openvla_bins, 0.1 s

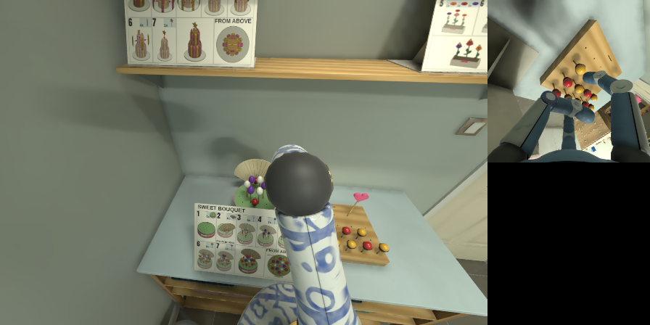R 243 182 747, 36 65 67, 92 -36 -14, 48, tips 0 28 103, 30 17 146, -29 17 147. Base. Camera 1628, 0 -77 -64

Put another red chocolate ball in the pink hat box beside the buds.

136 130 126 132 137 138 87 128 128 128 128 128 128 128 128 128 128 128 128
